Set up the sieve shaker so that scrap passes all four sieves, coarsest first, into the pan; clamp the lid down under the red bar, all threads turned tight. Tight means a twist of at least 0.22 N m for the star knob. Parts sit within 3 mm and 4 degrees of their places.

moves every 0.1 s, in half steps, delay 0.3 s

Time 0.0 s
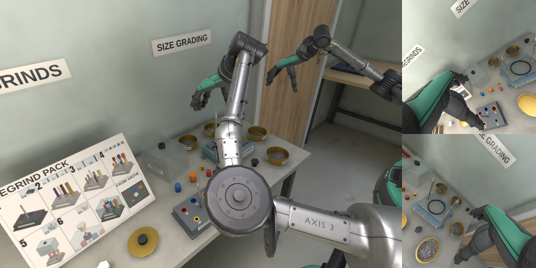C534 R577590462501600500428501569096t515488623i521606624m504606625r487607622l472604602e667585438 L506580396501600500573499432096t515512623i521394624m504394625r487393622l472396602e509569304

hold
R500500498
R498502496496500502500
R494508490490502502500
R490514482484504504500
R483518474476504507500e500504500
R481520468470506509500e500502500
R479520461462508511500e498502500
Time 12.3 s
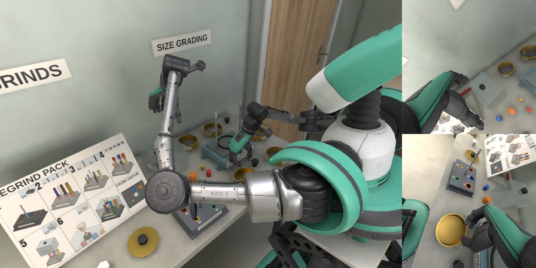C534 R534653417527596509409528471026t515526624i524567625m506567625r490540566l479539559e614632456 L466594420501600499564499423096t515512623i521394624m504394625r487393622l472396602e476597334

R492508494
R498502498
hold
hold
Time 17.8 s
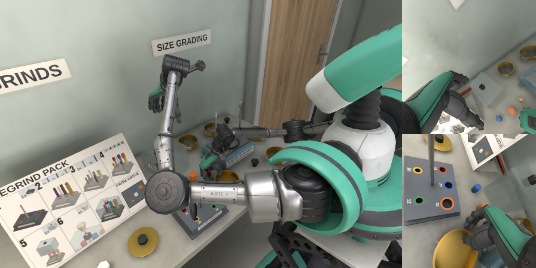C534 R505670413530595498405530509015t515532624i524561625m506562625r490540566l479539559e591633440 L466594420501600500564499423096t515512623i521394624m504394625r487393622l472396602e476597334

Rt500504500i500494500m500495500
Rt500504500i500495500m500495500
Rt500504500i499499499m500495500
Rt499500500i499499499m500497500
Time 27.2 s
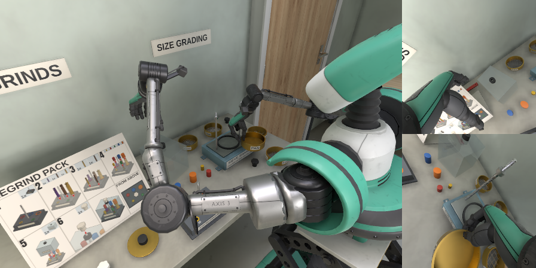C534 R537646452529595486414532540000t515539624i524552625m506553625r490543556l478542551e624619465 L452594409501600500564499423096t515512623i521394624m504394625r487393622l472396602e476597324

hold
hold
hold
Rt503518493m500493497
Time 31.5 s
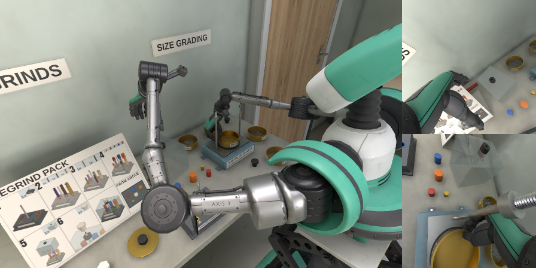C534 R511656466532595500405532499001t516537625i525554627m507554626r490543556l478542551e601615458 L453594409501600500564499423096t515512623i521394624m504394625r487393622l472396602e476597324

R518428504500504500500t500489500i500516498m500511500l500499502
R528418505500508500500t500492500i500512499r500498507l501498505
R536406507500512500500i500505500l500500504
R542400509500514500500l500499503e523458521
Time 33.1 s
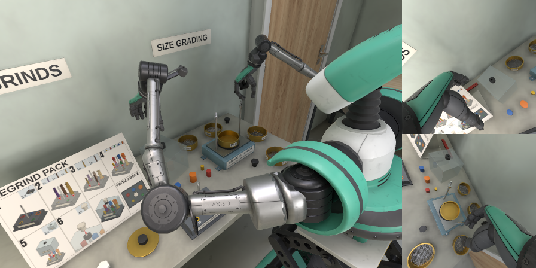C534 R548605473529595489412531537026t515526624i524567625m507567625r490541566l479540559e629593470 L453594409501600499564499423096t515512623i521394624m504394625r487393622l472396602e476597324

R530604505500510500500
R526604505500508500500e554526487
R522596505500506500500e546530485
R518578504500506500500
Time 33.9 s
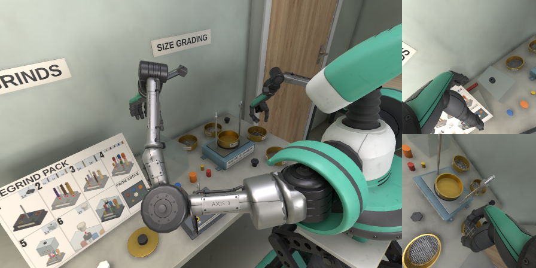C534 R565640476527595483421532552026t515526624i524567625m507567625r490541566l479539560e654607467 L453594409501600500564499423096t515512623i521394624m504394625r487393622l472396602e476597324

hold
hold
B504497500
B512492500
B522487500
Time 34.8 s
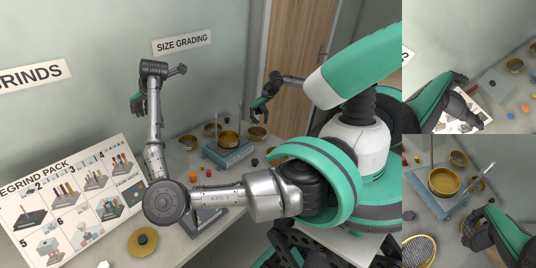C534 R566643482527595483421531553026t515526624i524567625m507567625r490541566l479539560e655608471 L452594415501600500564500423096t515512623i521394624m504394625r487393622l472396602e475597329

B526484499
B518489500
B509494500
hold
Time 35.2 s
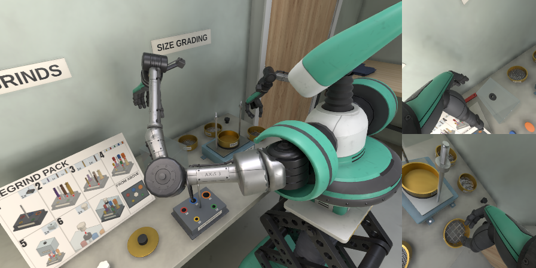C534 R564644499527595483421532553026t515526624i524567625m507567625r490541566l479539560e653608487 L450594432501600499563499423096t515512623i521394624m504394625r487393622l472396602e473597345

hold
hold
hold
hold
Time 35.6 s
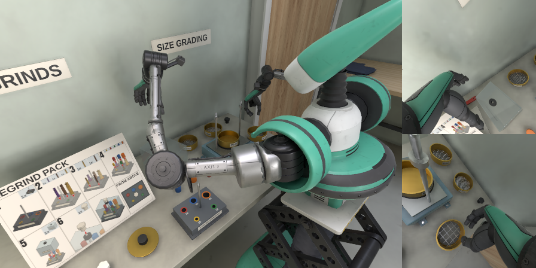C534 R563644503527595483421532553026t515526624i524567625m507567625r490541566l479539560e652608492 L449594436501600499563499423096t515512623i521394624m504394625r487393622l472396602e472597351

R470502507500492502500
R436502510502484506500
R406502512502478510500
R394504515502476510500
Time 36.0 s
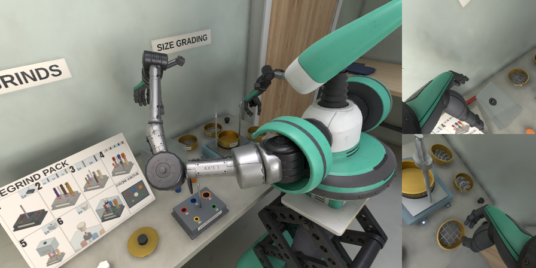C534 R563644503527595483421532553026t515526624i524567625m507567625r490541566l479539560e652608492 L449594436501600499563499423096t515512623i521394624m504394625r487393622l472396602e472597351

R388506517504472510500
R388508517504472512500
R388512517504472512500
R390518517504472512500
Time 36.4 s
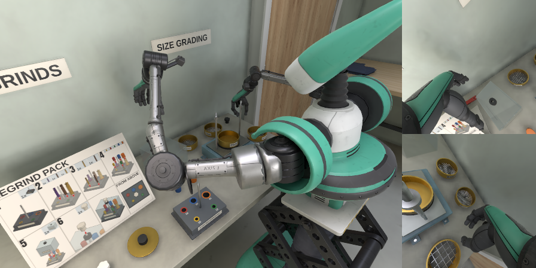C534 R544645506524596488412527540026t515526624i524567625m507567625r490541566l479539560e638611494 L449594436501600499563499423096t515512623i521394624m504394625r487393622l472396602e472597351

R394532517504474512500
R398544517504476512500
R402552516504476512500
R408550514502478512500
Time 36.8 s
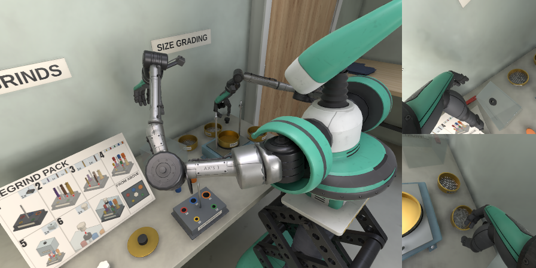C534 R521648510518598494404519522026t515526624i524567625m507567625r490541566l479539560e618612493 L449594436501600499563499423096t515512623i521394624m504394625r487393622l472396602e472597351

R426542512502482510500
R448530507504488506500
R472516505502494504500
R488506502
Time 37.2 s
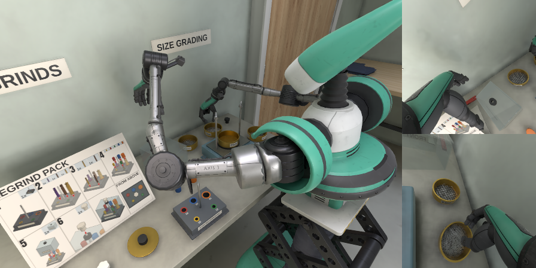C534 R501658513512599498401512506026t515526624i524567625m507567625r490541566l479539560e599613486 L449594436501600499563499423096t515512623i521394624m504394625r487393622l472396602e472597351

hold
hold
hold
hold
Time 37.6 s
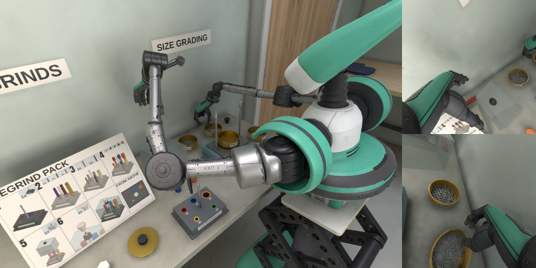C534 R496661514510599499401510502026t515526624i524567625m507567625r490541566l479539560e590612481 L449594436501600500563499423096t515512623i521394624m504394625r487393622l472396602e472597351

R500516500
R502534500t500503500i500498500m500497500
R502542498t500506500i500496500m500495500
R500538498i500496500
R500532498t500505500i500495500m500495500
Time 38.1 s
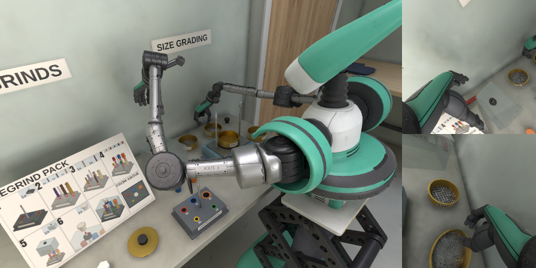C534 R496662514510599499401510502026t515526624i524567625m507567625r490541566l479539560e590612481 L449594436501600500563499423096t515512623i521394624m504394625r487393622l472396602e472597351

R500528500t500505500i500495500m500495500
R500516500t500505500i500495500m500495500
Rt500505500i500495500m500495500
Rt500505500i500495500m500495500
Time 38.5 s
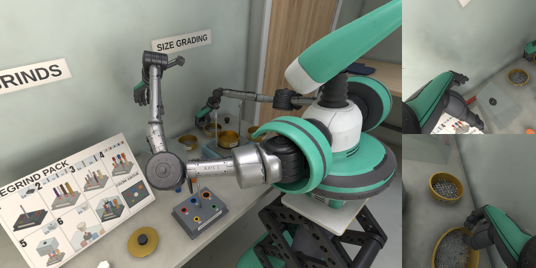C534 R496671514510599499401510502016t515532625i524563625m507562625r490541566l479539560e589615479 L449594436501600499563499423096t515512623i521394624m504394625r487393622l472396602e472597351

R502500500t500505500i500495500m500495500
Rt500505500i500495500m500499500
Rt500501500i500495500
Rt501508497i499498499m499496498r500500499l500500499
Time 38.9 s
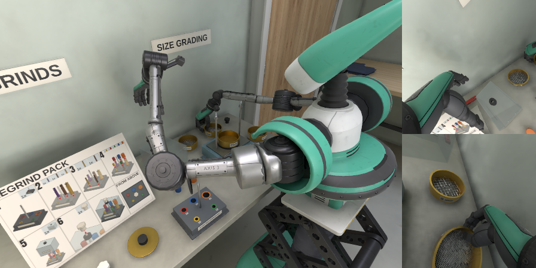C534 R496673514510599499401510502004t515538625i524557625m507556626r490541566l479539560e589616478 L449594436501600500563499423096t515512623i521394624m504394625r487393622l472396602e472597351

Rt501514494i498495497m499493497r500500497l501500497
R500498500t502520492i497493496m499491496
R500480500t502518493r500500497
R500458500r500500497l501500497
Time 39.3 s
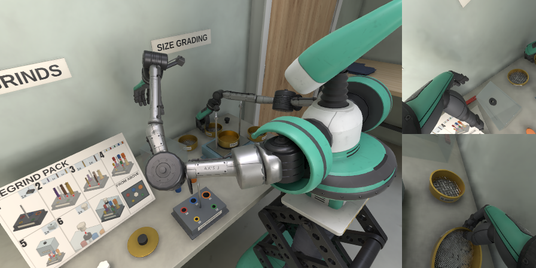C534 R496673514510599499401510502000t515539625i525554626m507555625r490541566l479539560e589616479 L449594436501600500563499423096t515512623i521394624m504394625r487393622l472396602e472597351

R500442500e508474516
R500438498r500500497
R500444500r500500497l500500498
R500460500
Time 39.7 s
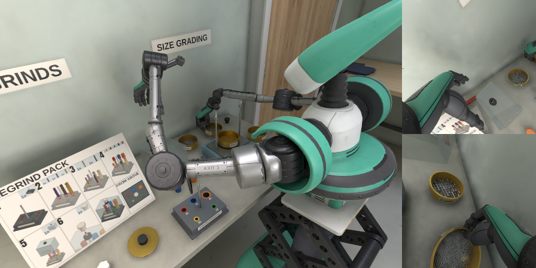C534 R496669514510599499401510502000t515540624i523554625m506553625r490540562l479539556e590615479 L449594436501600499563499423096t515512623i521394624m504394625r487393622l472396602e472597351

R500478500i499493497r500501497l500501498
hold
hold
Rt501518493r499501499l500501499
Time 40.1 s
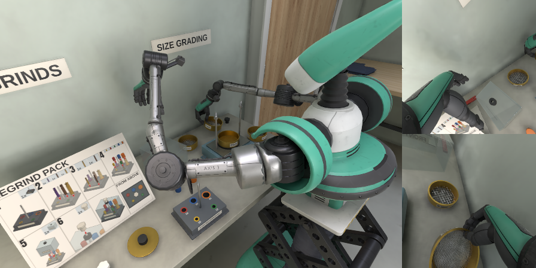C534 R496659514510600499401510502000t515540624i523554625m506553625r490540559l479539553e591610482 L449594436501600500563499423096t515512623i521394624m504394625r487393622l472396602e472597351

R500494496
R497472478500498496500
R495448456500498490500r500501499l500501499
R490430432500498484500
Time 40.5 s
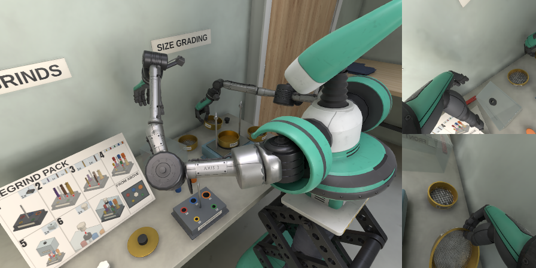C534 R496658514510600499401510502000t515540624i523554625m506553625r490541557l479540552e591610482 L449594436501600499563499423096t515512623i521394624m504394625r487393622l472396602e472597351

R490426418499498480500
R496432408499496480500
R508444406498496482500
R528466411498498488500e516496514
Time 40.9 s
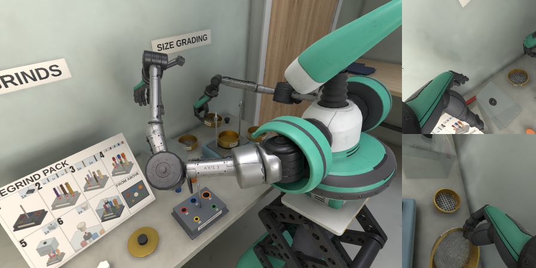C534 R495649507516599499401516501000t515540624i523554625m506553625r490542556l478542551e589607482 L449594436501600499563499423096t515512623i521394624m504394625r487393622l472396602e472597351

R546482419e539512527
R556500427e549524529
R556506433
R550516439
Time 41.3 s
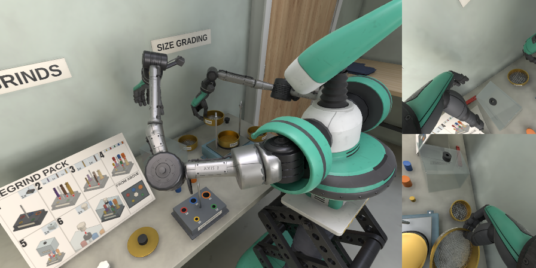C534 R496638488527596499404527499000t515540624i523554625m506553625r490542556l478542551e588603481 L449594436501600500563499423096t515512623i521394624m504394625r487393622l472396602e472597351

R543524449
R529528465
R517526480
R508518490
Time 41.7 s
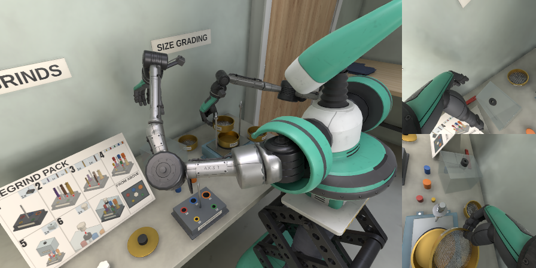C534 R507639473527596499404527499000t515540624i523554625m506553625r490542556l478542551e597608487 L449594436501600500563499423096t515512623i521394624m504394625r487393622l472396602e472597351

hold
hold
hold
R502500500
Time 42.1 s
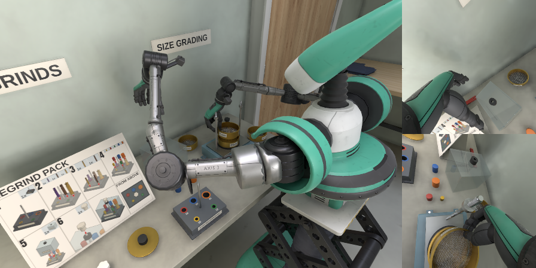C534 R511644468527596499404527499000t515540624i523554625m506553625r490542556l478542551e601612487 L449594436501600499563499423096t515512623i521394624m504394625r487393622l472396602e472597351

hold
hold
hold
R500502494504500498500
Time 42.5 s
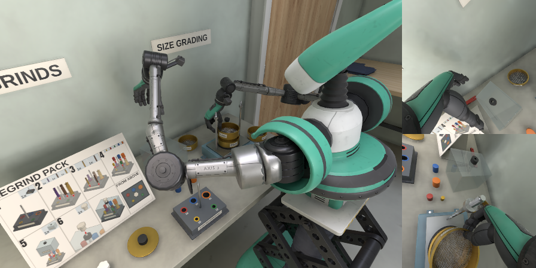C534 R511645468527596498404527499000t515540624i523554625m506553625r490542556l478542551e601612487 L449594436501600499563499423096t515512623i521394624m504394625r487393622l472396602e472597351

R500508488508500496500
R498512488508500496500t501518493i499494498
R498514494
R500514498
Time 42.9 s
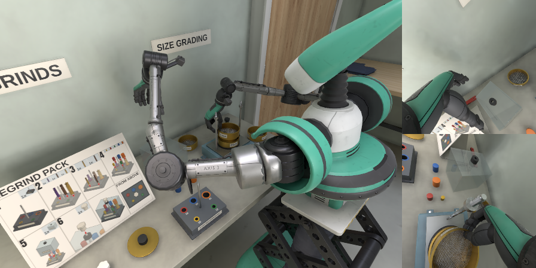C534 R512645467528596500404528499000t515540624i523554625m506553625r490542556l478542551e600612487 L449594436501600499563499423096t515512623i521394624m504394625r487393622l472396602e472597351

R502514500
hold
hold
hold
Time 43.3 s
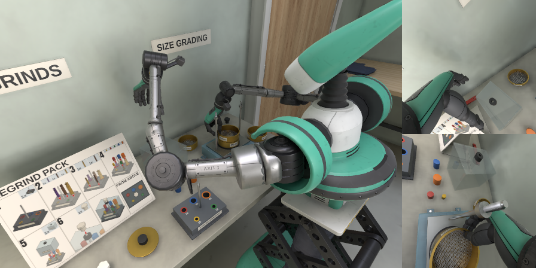C534 R511648466529596502404529500000t515540624i524554625m506553625r490542556l478542551e600613487 L449594436501600500563499423096t515512623i521394624m504394625r487393622l472396602e472597351

hold
Rt500509497i499497499m500496498
R500500500t500501500i500500501m500499500
R500498500t500499500i500501500m500501500
R500494500t500499500i500502500m500502500
R500474500t500499499i500503499m500503500
R502448500500502500500t500498500i500503500m500503500
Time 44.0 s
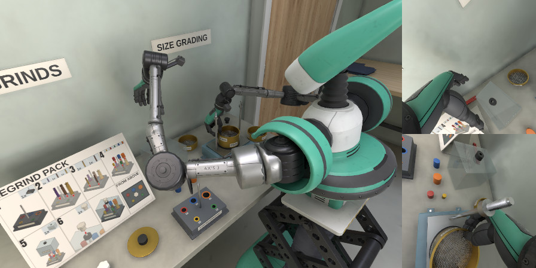C534 R512649466529596502404529500000t515539625i523554625m507553625r490542556l478542551e600613487 L449594436501600499563499423096t515512623i521394624m504394625r487393622l472396602e472597351

R510432502500508500500t500491499i500508500m500509500r500500503l500499503
R524426503500516500500t500489500i500510500m500511500r500499504e508464512
R538414507500526500500r500497504l501498506e516458518
R548402511500532500500r500499505
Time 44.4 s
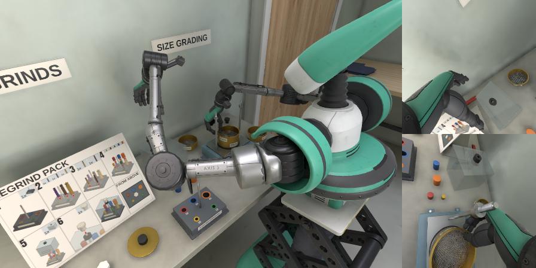C534 R512644467529596502404529500005t515537625i524557625m506556625r490542556l478542551e599611487 L449594436501600499563499423096t515512623i521394624m504394625r487393622l472396602e472597351

R552396511500536498500l500500503
R552396511500538498500r500500504l500500502e520440513
R554408511500538498500r500500502l500500502e532426515
R556424511500538500500r500500502e544420515
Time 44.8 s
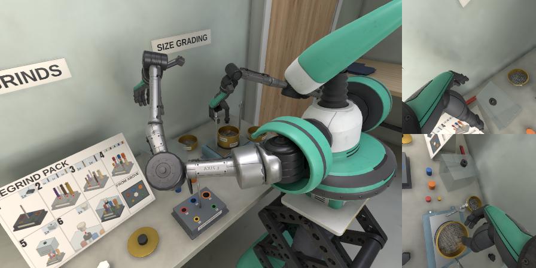C534 R518627468529596498406529516025t515526624i524567625m506567625r490540561l479540556e602603490 L449594436501600499563499423096t515512623i521394624m504394625r487393622l472396602e472597351

R558452511500540498500r500500502e552430513
R558474513500540498500l500499501e558444511
R556490513500540498500e564452508
R556496513500540500500t500501500e564458504
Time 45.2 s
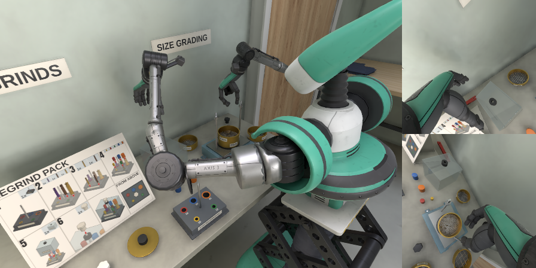C534 R529608470527596490413529541026t515526625i524567625m506567625r490540565l479540559e609590493 L449594436501600500563499423096t515512623i521394624m504394625r487393622l472396602e472597351

R552500511500540500500e556472503
R552504511500540500500e548476499
R556526511500540498500e556486501
R562548514500538498500e566506502
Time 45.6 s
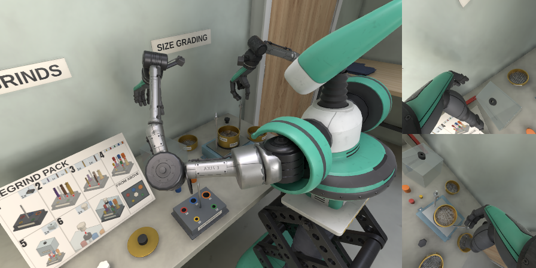C534 R541604472523596483429529564026t515526625i524567625m506567625r490540566l478539560e622579495 L449594436501600499563499423096t515512623i521394624m504394625r487393622l472396602e472597351

R560570512498536500500e562524502
R552584511498536500500
R548596509500536500500
R544596509500532498500
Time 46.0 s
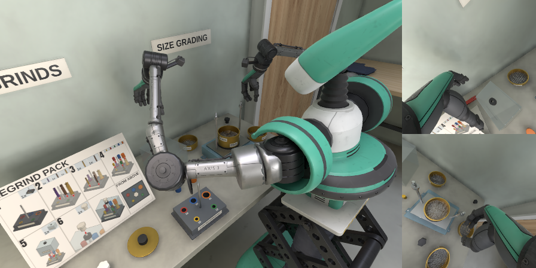C534 R552609474517596477450529582025t515527625i524567625m506567625r490540566l478539560e634577495 L449594436501600500563499423096t515512623i521394624m504394625r487393622l472396602e472597351

R536580507500526498500
R528558505500520500500
R516532502
hold
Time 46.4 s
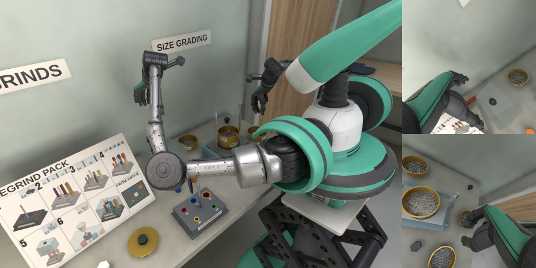C534 R563628476511596472472530591025t515527625i524567625m506567625r490540566l478539560e644585495 L449594436501600500563499423096t515512623i521394624m504394625r487393622l472396602e472597351

hold
hold
hold
hold
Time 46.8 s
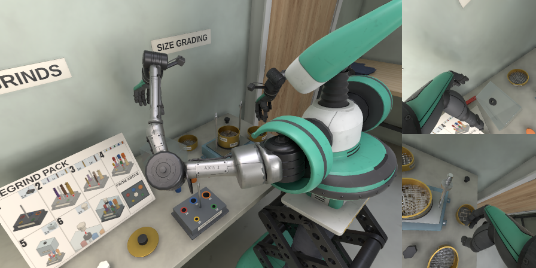C534 R567636476508596472480530593025t515527625i524567625m506567625r490540566l478539560e648588495 L449594436501600500563499423096t515512623i521394624m504394625r487393622l472396602e472597351

Lr500502500
Li501500500m501500500r500520501l501508504
Li502500500r501552487l503537506
Lm502500500r502563458l507561486
Li502500500r502544447l506556457
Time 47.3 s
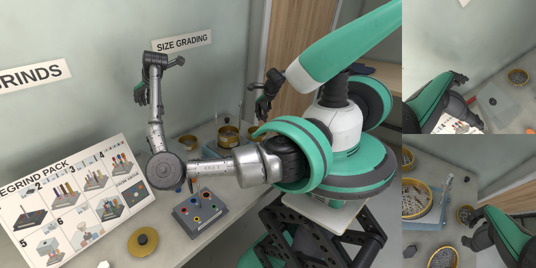C534 R566636476508596472480530593025t515527625i524567625m506567625r490540566l478539560e648588495 L449594436501600499563499423096t515512623i521394624m504394625r488395622l472396602e472597351

Lr502516459l505528452
Lr501502485l501504471
Lr500500498l500499493
L500502502t500498501i500506501m500503500r500500497l500500497
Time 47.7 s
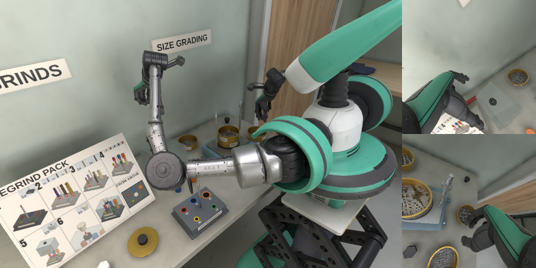C534 R566636476508596472480530593025t515527625i524567625m506567625r490540566l478539560e648588495 L449594436501600500563499423096t515512623i523395624m506394625r489460577l480461579e472597351

L504520518498494498500t500492501i500511501m500508500l500500498
L507542536496486494500t500489501i500514501m500512500
L511562554496480492500t500488501i500512500m500512500
L514572566496478492500t500488500i500511500m500512500
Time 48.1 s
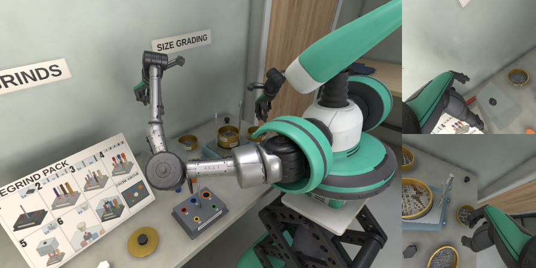C534 R566636476508596472480530593025t515527625i524567625m506567625r490540566l478539560e648588495 L449594436501600500564499423096t515511623i524398625m506395625r490460568l479461561e472597351

L514578570494478492500t500488500i500511500m500512500
L514578568494476492500t500488500i500511500m500512500
L514578568496476492500t500488500i500511500m500512500
L514578568496476490500t500489500i500512500m500512500
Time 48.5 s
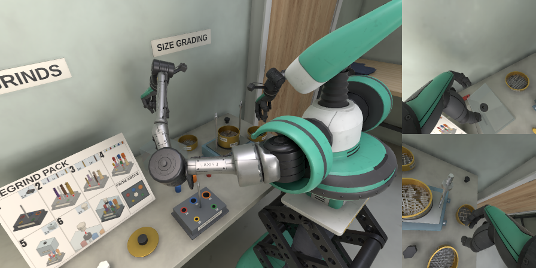C534 R566636476508596472480530593025t515527625i524567625m506567625r490540566l478539560e648588495 L452608448507600497573493433069t515496625i524414626m506410625r490460566l479461560e473601358

L514580568494476490500t500490500i500506500m500512500
L516580568494476492500t500490500i500506500m500505500
L516578568496476492500t500497500m500505500
L514578568496476492500t500497500i500503500
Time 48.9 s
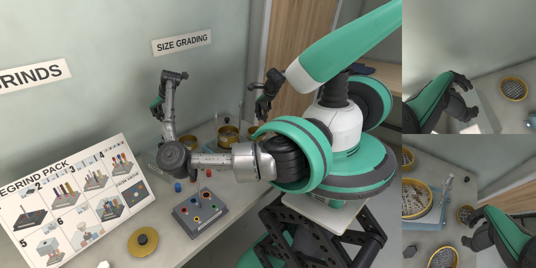C534 R566636476508596472480529593025t515527625i524567625m506567625r490540566l478539560e648588495 L455624461515599494583484447041t515482624i524428626m506425625r490460566l479461560e475606371

L514576564494476492500i500502499
L511574558494476492500t500492499i499505499m500504499r500499498l500500498
L511576554496480494500t500499500i500501500m500501500r500499500l501500500
L509576548498484496500t500494499i500502500m500503499r500500499l500500499
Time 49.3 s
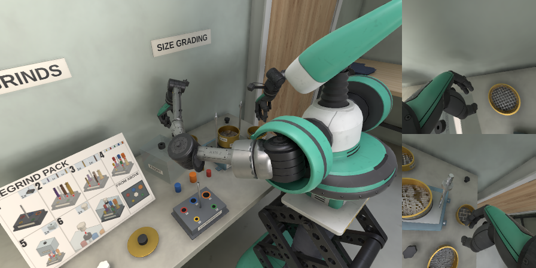C534 R566636476508596472480529593025t515527625i524567625m506567625r490540566l478539560e648588495 L458641475522597493590477462029t515476625i524432626m506432625r490460566l479461560e482609386

L509564538500490496500t500502500i500498500m500499500r500500501l500500501
L505546524500492498500i500498500
L502524512
L500508506
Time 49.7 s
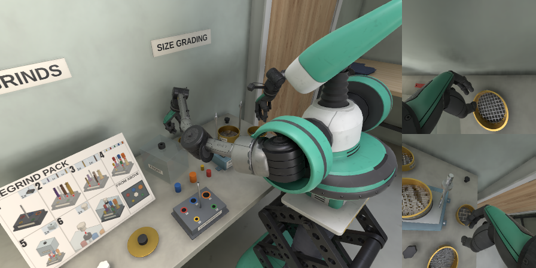C534 R566636476508596472480529593025t515527625i524567625m506567625r490540566l478539560e648588495 L460656486528596492593471476022t515472624i524435625m506434625r490460566l479461559e491611399

hold
L500500500
hold
hold
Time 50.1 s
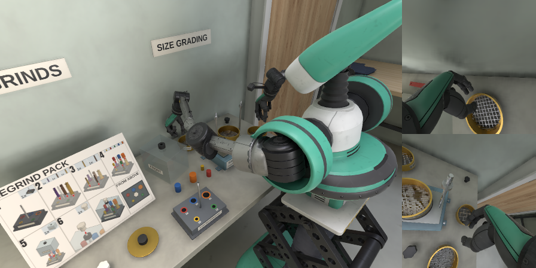C534 R566636476508596472480530593025t515527625i524567625m506567625r490540566l478539560e648588495 L461661488529596493593471478026t515474624i523433625m506433625r490460566l478461560e495611404

hold
L496522496t500496500i500504500m500504500
L492544494e498512496
L492554494t500496500i500504500m500504500
L496546498t500496500i500504500m500504500
